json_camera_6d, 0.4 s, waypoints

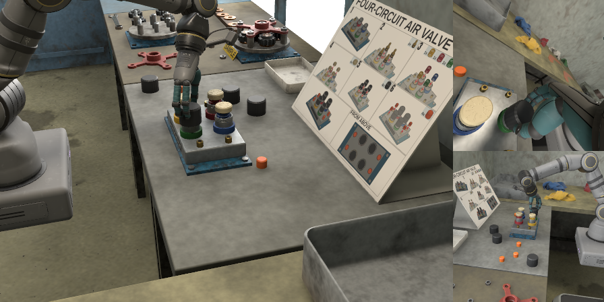R -78 -89 1104, 3 87 50, -34 48 -81, 39, tips 11 13 104, 20 65 105, 5 64 105. Base. Camera 562, -2 -87 -49
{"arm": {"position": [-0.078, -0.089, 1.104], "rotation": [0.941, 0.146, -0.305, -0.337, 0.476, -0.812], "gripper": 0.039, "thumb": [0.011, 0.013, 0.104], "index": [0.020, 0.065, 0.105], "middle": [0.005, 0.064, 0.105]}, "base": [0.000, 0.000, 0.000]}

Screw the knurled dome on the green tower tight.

{"arm": {"position": [-0.076, -0.090, 1.104], "rotation": [0.850, 0.246, -0.466, -0.527, 0.425, -0.736], "gripper": 0.024, "thumb": [0.015, 0.032, 0.101], "index": [0.019, 0.055, 0.104], "middle": [0.005, 0.054, 0.103]}, "base": [0.000, 0.000, 0.000]}
